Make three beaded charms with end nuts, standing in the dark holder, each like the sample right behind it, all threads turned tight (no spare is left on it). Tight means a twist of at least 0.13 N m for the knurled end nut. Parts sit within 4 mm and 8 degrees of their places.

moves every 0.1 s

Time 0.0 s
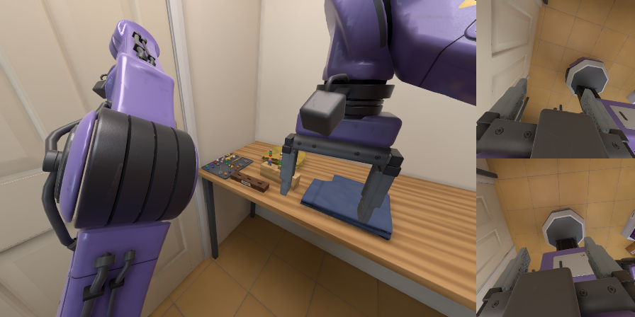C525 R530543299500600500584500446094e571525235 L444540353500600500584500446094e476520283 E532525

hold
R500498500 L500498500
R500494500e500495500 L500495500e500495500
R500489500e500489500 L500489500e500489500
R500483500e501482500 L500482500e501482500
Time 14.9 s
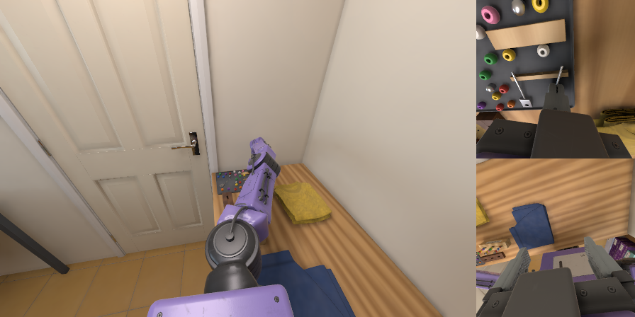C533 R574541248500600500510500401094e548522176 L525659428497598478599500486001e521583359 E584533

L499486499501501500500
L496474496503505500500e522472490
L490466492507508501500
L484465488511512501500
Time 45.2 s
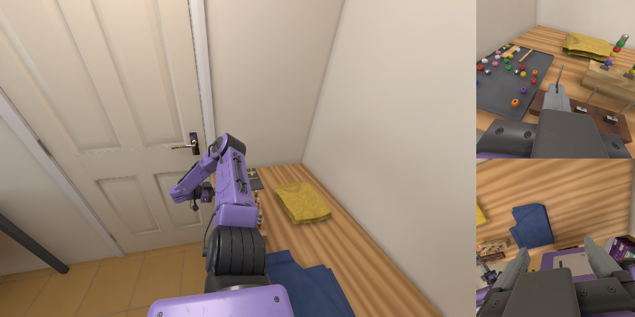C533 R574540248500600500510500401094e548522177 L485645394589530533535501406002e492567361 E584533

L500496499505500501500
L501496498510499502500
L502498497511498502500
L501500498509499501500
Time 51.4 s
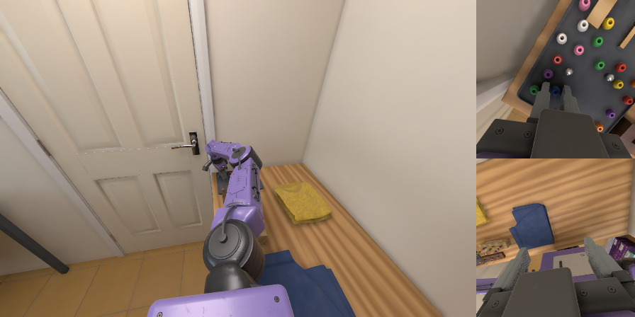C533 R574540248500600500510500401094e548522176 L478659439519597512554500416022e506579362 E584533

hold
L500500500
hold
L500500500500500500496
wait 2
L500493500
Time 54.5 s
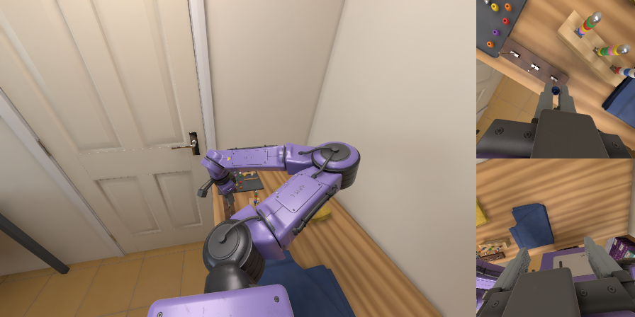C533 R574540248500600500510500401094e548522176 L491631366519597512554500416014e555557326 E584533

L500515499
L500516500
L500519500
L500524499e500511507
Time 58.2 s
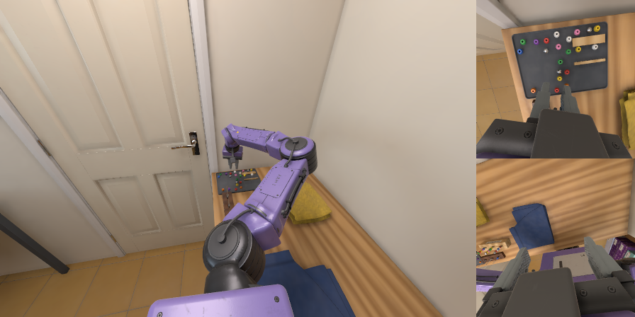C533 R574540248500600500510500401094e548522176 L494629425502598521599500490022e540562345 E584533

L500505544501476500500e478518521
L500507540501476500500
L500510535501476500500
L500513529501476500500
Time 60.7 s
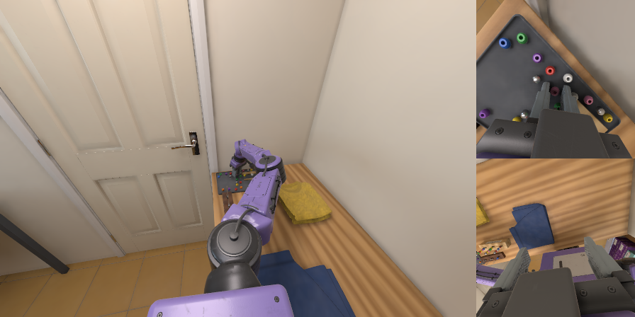C533 R574540248500600500510500401094e548522176 L496659444484597516571500571022e527585357 E584533

L500500500500500500489
hold
hold
hold
L500500499500500500496
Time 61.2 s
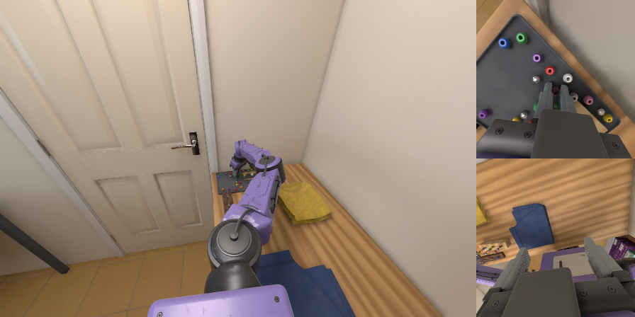C533 R574540248500600500510500401094e548522176 L496659444484597516571500571014e526585357 E584533

hold
hold
hold
L500493500
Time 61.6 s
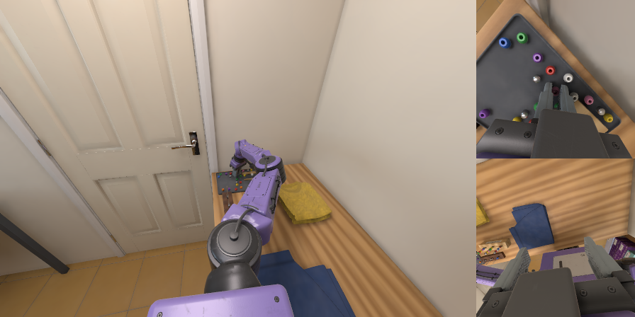C533 R574540248500600500510500401094e548522176 L496659444484597516571500571014e527585357 E584533

L500485499500501500500
L499474494500505500500
L499466486500510500500e521479489
L499467477500515500500e528477484
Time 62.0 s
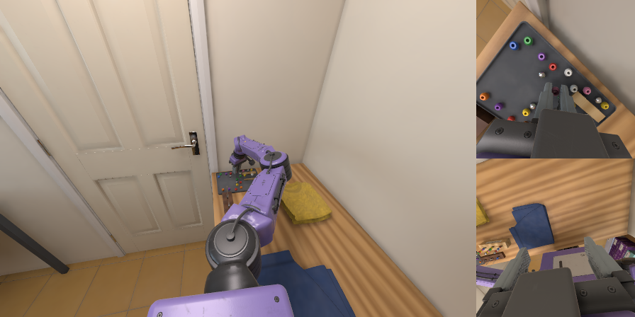C533 R574540248500600500510500401094e548522176 L496650441485597517576500565014e530580355 E584533

L498473472500519500500e529479481
L498479468500522500500
L498481467500523500500
L498482467500523500500
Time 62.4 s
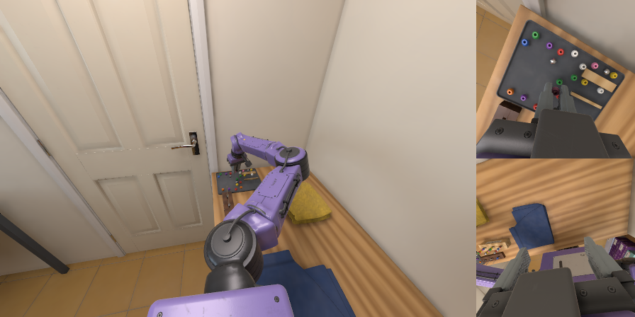C533 R574540248500600500510500401094e548521176 L495642430490597521590499544014e540572348 E584533

L498482467499523500500
L498482466499523501500e515483483
L498482466499523500500e514485483
L498483466500523500500
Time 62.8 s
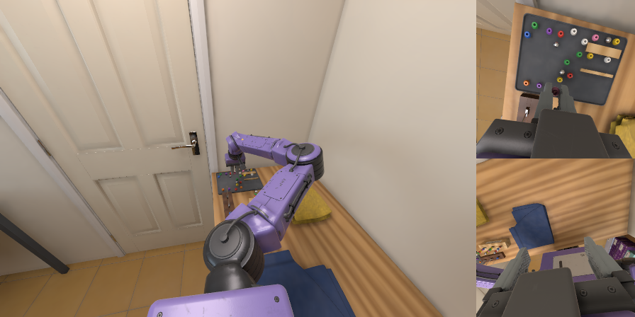C533 R574540248500600500510500401094e548522176 L494636419496597523599500517014e546565342 E584533

L498484466499523500500
L498485466499523500500
L498487465499523500500
L498490464499523500500e508490486
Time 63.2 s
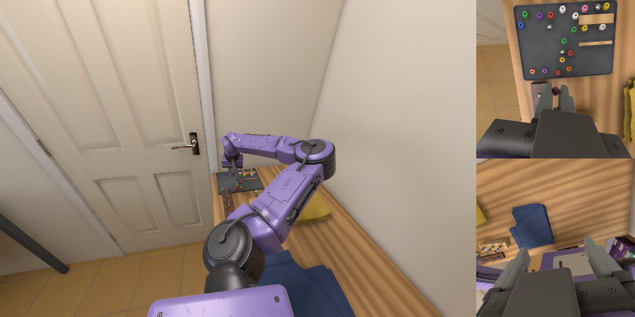C533 R574540248500600500510500401094e548522176 L494630407503597523599500489014e549559336 E584533

L498493463500523501500
L498496462500523501500
L498499462499523500500
L498500462499523500500e505495490
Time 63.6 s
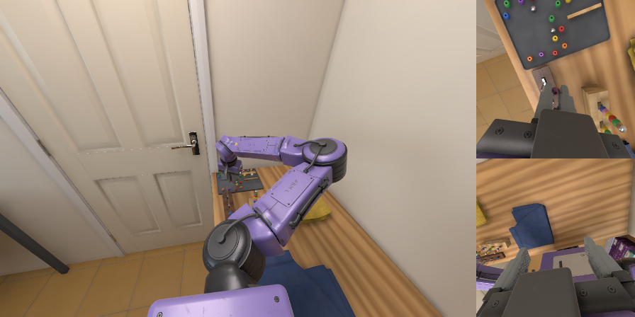C533 R574540248500600500510500401094e548522176 L493629394508597521593500463014e552556331 E584533

L498501461499523500500e505497491
L497501461500523500500e506499491
L497501461500523500500
L497501461499523500500
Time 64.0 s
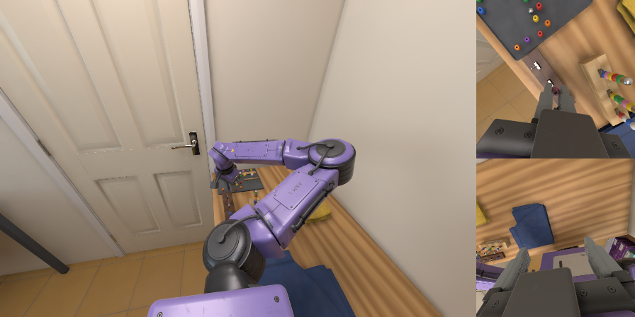C533 R574540248500600500510500401094e548522176 L492629382513597519581500441014e553555328 E584533

L498501462499522500500
L498501465499520500500e504501495
L498501470500517500500
L498501478500513500500
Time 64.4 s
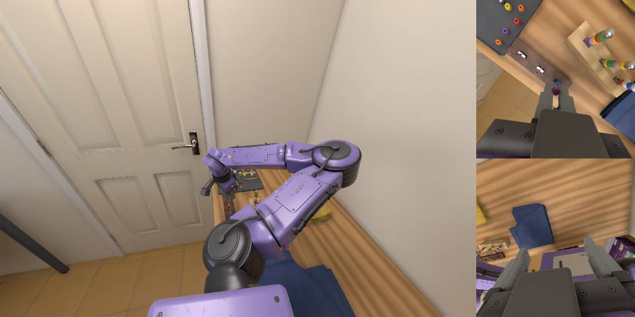C533 R574540248500600500510500401094e548522176 L491630368518597514562500421014e555555326 E584533

L499500486499509500500
L499500493
hold
L500500499
hold
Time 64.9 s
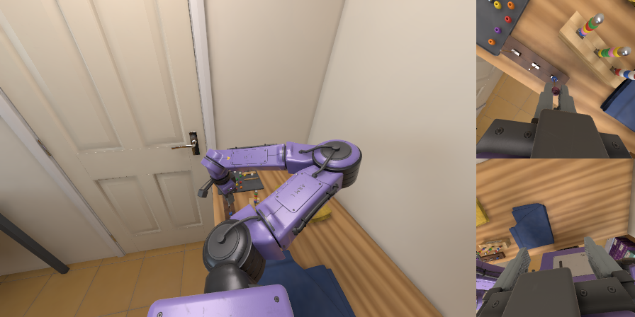C533 R574540248500600500510500401094e548522176 L491630366519597512557500418014e555555326 E584533

hold
L500505500
L500510500
L500514500
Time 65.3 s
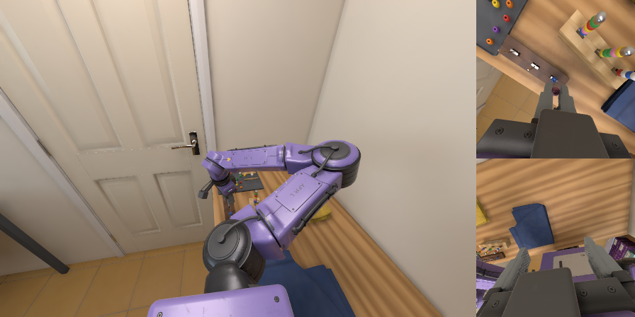C533 R574540248500600500510500401094e548522176 L491632366519597512557499418014e555555326 E584533

L500515500
L500517500
L500520499e501509506
L500526499e499512509
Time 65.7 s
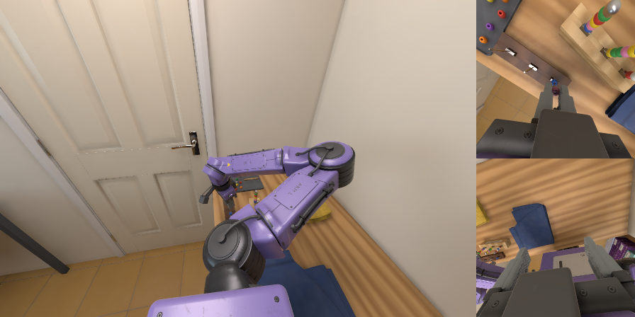C533 R574540248500600500510500401094e548522176 L491638366519597512557499418014e554557328 E584533

L500531500e498513511
L500528500
L500520500
L500510499
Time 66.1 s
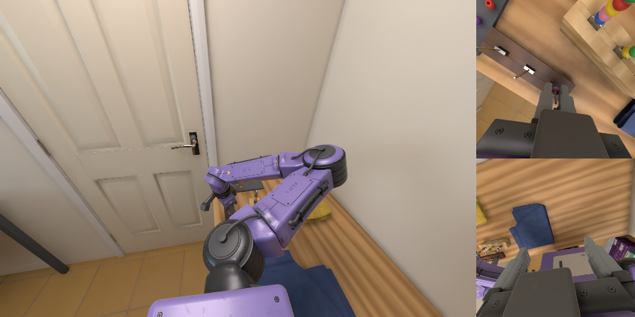C533 R574540248500600500510500401094e548522176 L491647366519597512557499418014e553561331 E584533

L500504499
hold
hold
hold
L500500500500500500510
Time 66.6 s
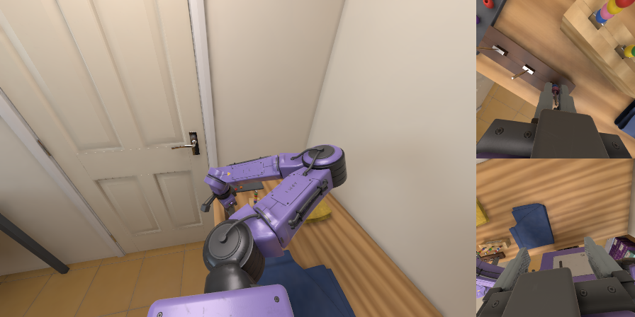C533 R574540248500600500510500401094e548522176 L491648366519597512557500418014e553561332 E584533

L500500500500500500505
hold
hold
L500496500
L500490500
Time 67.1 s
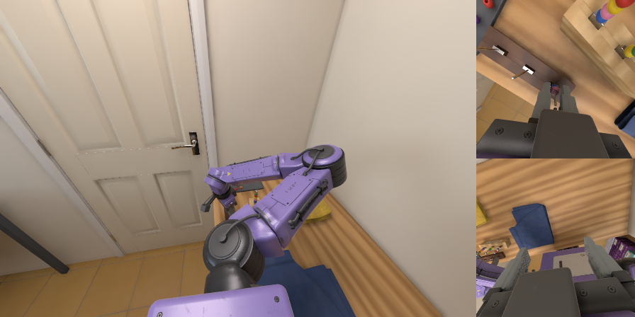C533 R574540248500600500510500401094e548521176 L491648366518597512557500418019e553561332 E584533

L500479502
L499465504e503490490
L500458514500498501500e503489489
L502457529499495502500e501490492
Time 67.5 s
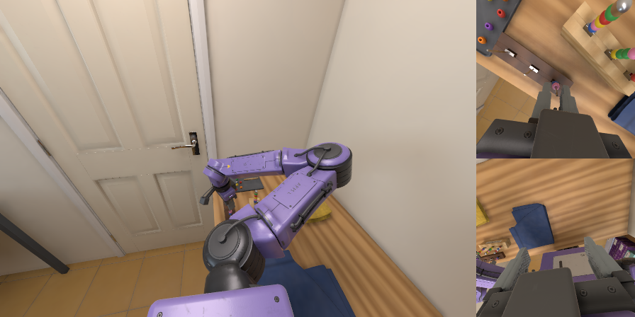C533 R574540248500600500510500401094e548522176 L491637367518598513558500418019e554558329 E584533

L505467544497492503500e498494500
L507480555496490504500e494500509
L508493561496489505500e490505517
L508502563496488505500e487508522
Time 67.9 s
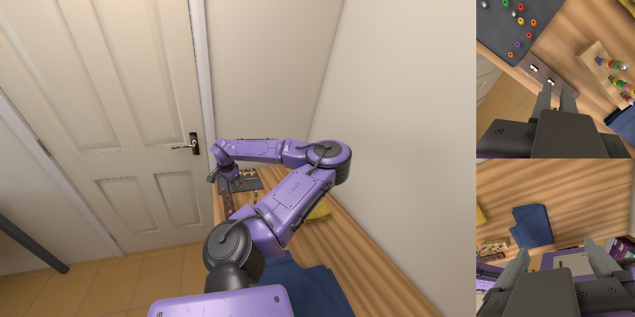C533 R574540248500600500510500401094e548522176 L493629385512599510566499425019e553557331 E584533

L507510561496488505500e484512526
L507519558496487504500e482517528
L506530553496487504500e481523529
L505540547496488504500e481528528
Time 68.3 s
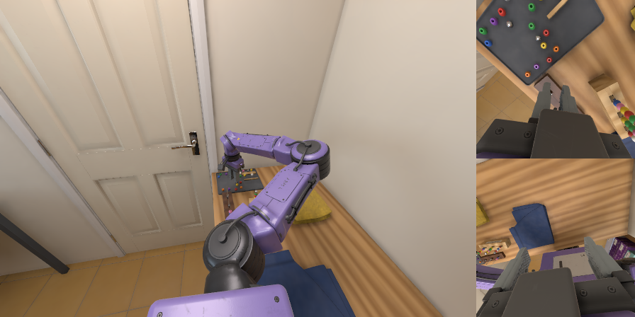C533 R574540248500600500510500401094e548522176 L495634405505600505577499436019e546562340 E584533

L504544539496489504500
L504543531497490503500
L503534524498492502500
L502524516499495501500
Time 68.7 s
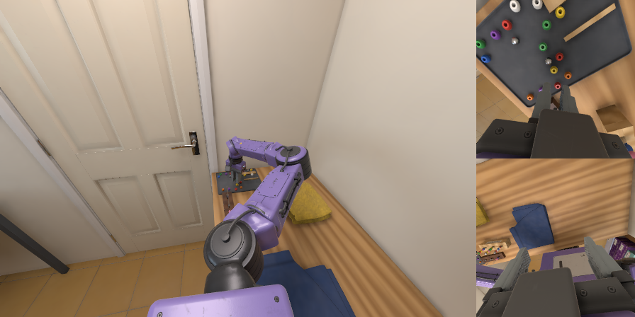C533 R574540248500600500510500401094e548522176 L497649417501600501584500446019e540571348 E584533

L501514509499497501500
L500507504
hold
hold
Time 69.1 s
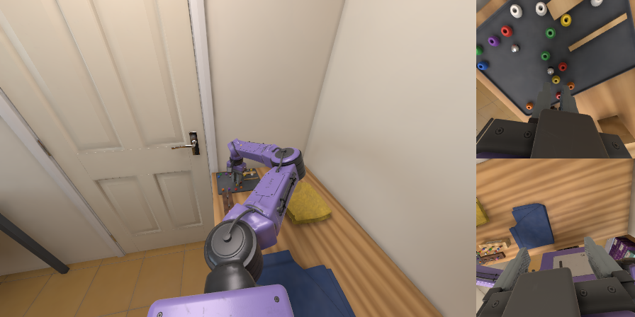C533 R574540248500600500510500401094e548522176 L497652420500600499586500448019e538573350 E584533

hold
L500508501
L501516502
L501520502
L501519502e498510502
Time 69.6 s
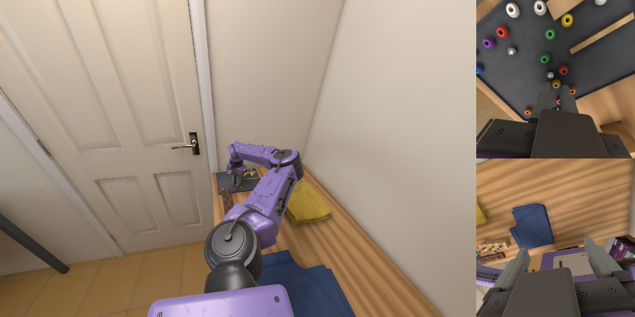C533 R574540248500600500510500401094e548522176 L497657420500600500586500448019e537575351 E584533

L501512501e499509502
L500506500
hold
L500500499501500500492
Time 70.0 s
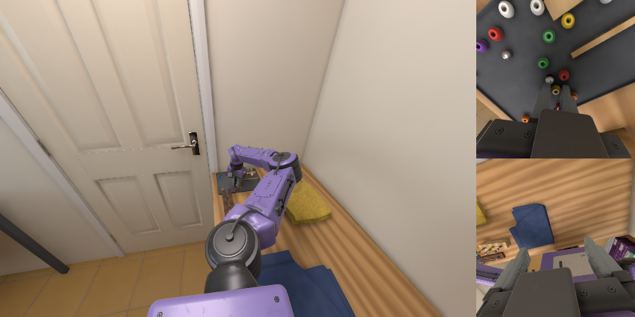C533 R574540248500600500510500401094e548522176 L497660421500600500586500448019e537578351 E584533

hold
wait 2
L500499500500500500495
hold
hold
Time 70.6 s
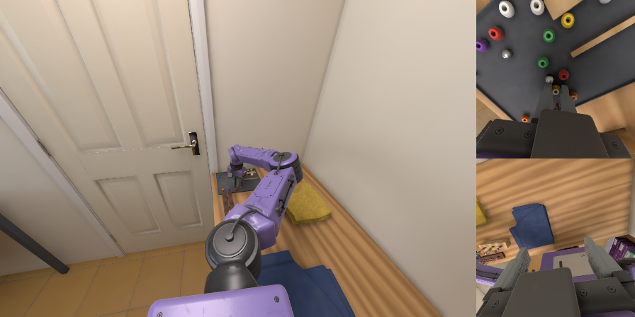C533 R574540248500600500510500401094e548522176 L498660420500600500586500448015e537578351 E584533

L500493500
L500485499
L499470493500501500500
L498457485499503500500e512478488
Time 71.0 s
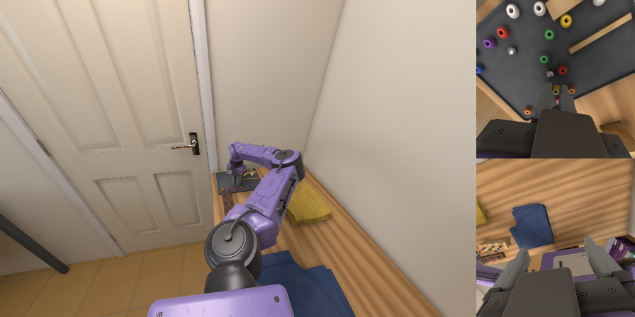C533 R574540248500600500510500401094e548522176 L497653419500600500585500448015e538575350 E584533

L496449473499506500500e518474482
L495448463499509500500e522473476
L494452454500511500500e524474472
L493459448499511500500e524477469
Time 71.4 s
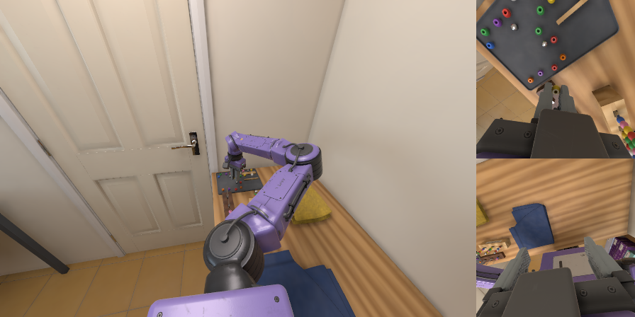C533 R574540248500600500510500401094e548522176 L495636407500600501579501439015e545566343 E584533

L493472441499511500500e524483468
L492484436499511500500e524490468
L491494433499511500500e524496468
L491499433499510500500e521500470
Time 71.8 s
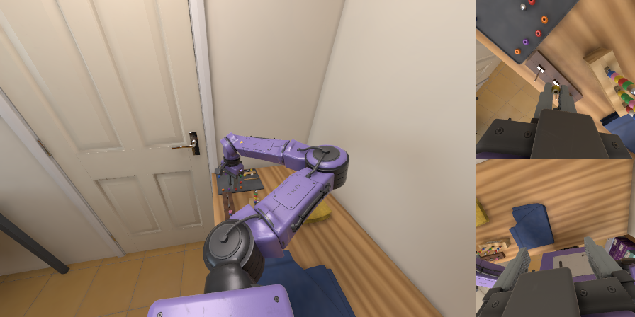C533 R574540248500600500510500401094e548522176 L493630385500600501571501429015e554561331 E584533

L492501438499509500500e518502473
L493501446499508500500e514502477
L494501460499506500500e510503484
L496501473499505500500e506501489
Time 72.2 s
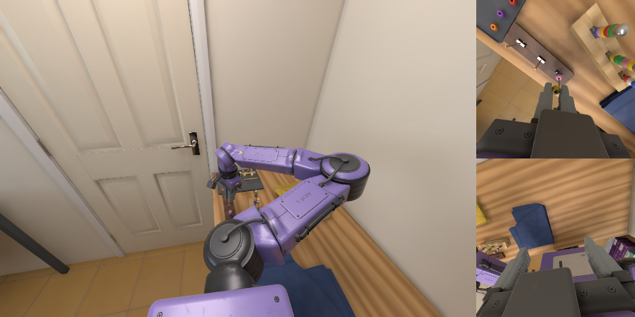C533 R574540248500600500510500401094e548522176 L490630368500600501564501423015e559562322 E584533

L498501486
L499501494
hold
hold
hold
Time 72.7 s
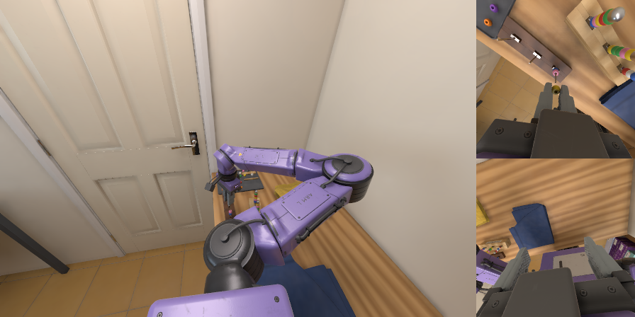C533 R574540248500600500510500401094e548522176 L490630365500600500563500422015e560561321 E584533

L500506500
L500512499
L500516499
L499517500
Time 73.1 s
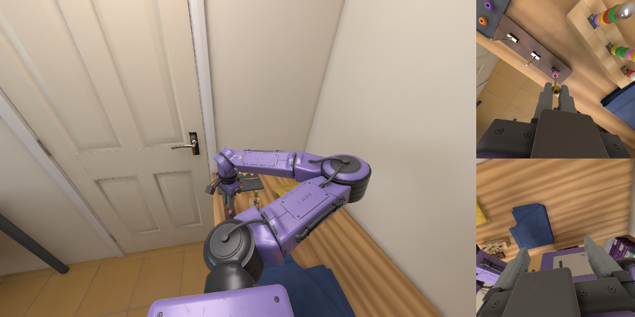C533 R574540248500600500510500401094e548522176 L490634365500600500563500422015e560562322 E584533

L499522500e500510506
L500527500e500513507
L500527500
L500522500
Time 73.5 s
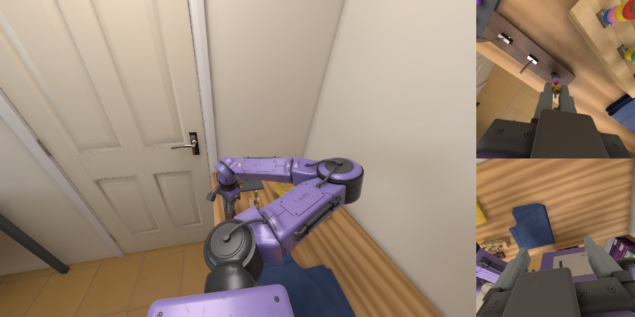C533 R574540248500600500510500401094e548522176 L490643365500600500563500422015e560566324 E584533

L500513500
hold
hold
L500500499
hold
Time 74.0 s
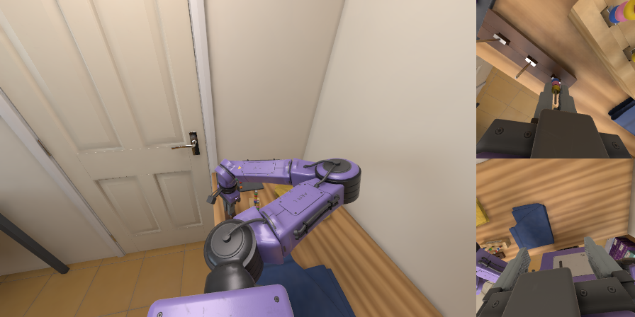C533 R574540248500600500510500401094e548522176 L490646365500600500563500422015e560567325 E584533

L500500500500500500510
L500500500500500500507
hold
hold
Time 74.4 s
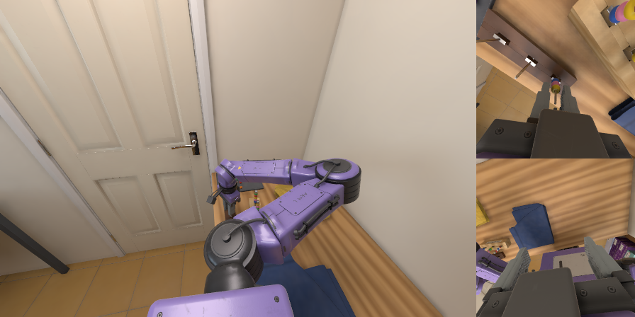C533 R574540248500600500510500401094e548522176 L490646365500600500563500422022e560567325 E584533

L500499500
L500493500
L500485500
L500469500e502491492
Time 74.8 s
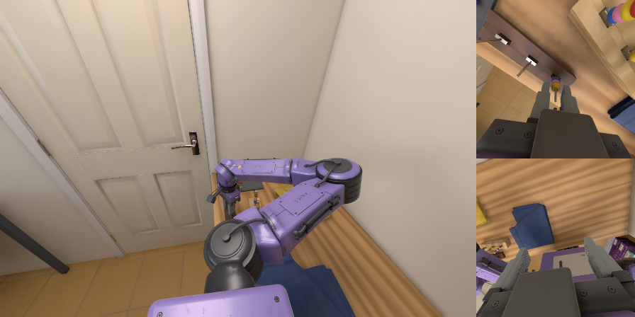C533 R574540248500600500510500401094e548522176 L490644365500600500563500422022e560566324 E584533

L500458503e501487491
L503459518e496487499
L505469536e491487509
L507483553e485493521
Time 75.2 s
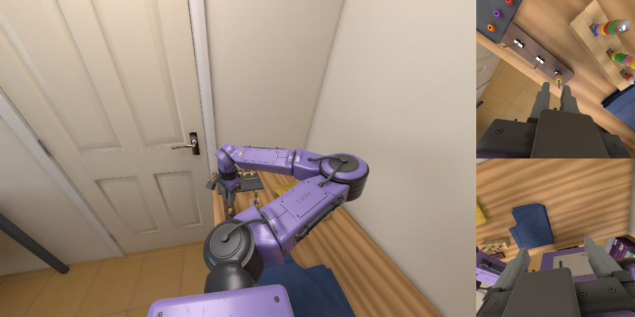C533 R574540248500600500510500401094e548522177 L491630371500600501563500422022e559562324 E584533

L508494563e481497528
L508499567e479501531
L509501566e477503532
L508503565e475504532
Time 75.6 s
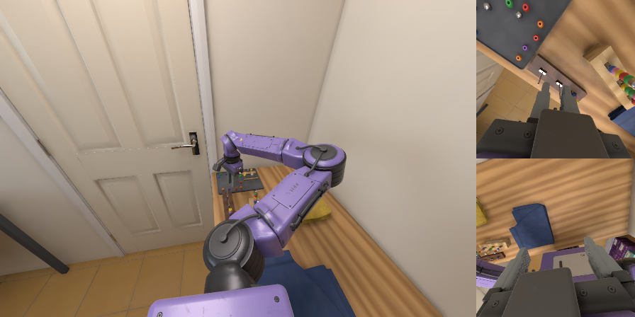C533 R574540248500600500510500401094e548522176 L493629392500600499563500422022e552561333 E584533

L506509561e473508532
L505527547e479516527
L504545531e486524521
L504553516
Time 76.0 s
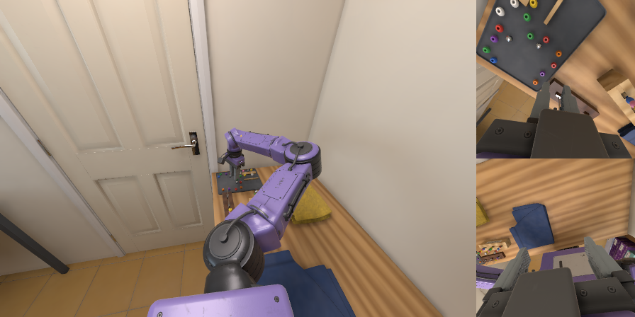C533 R574540248500600500510500401094e549522176 L496637410500600499563499422022e544566343 E584533

L503549508
L502537503
L501525501
L500513500
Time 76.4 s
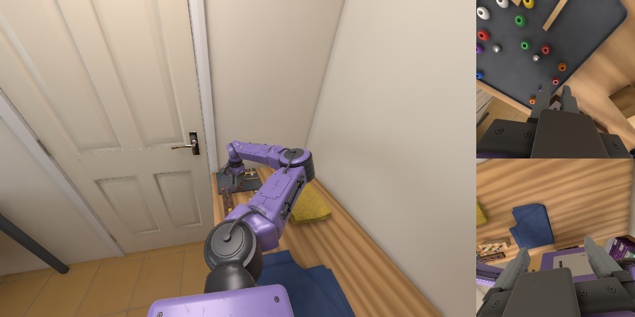C533 R574540248500600500510500401094e548522176 L496651412500600500563500422022e543572346 E584533

hold
hold
hold
L501507499
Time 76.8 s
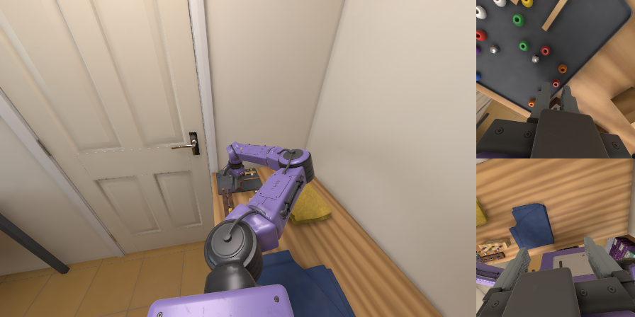C533 R574540248500600500510500401094e548522176 L496652412500600500563500422022e543572347 E584533

L501514499e500510502
L500518499
L500517500
L500511500
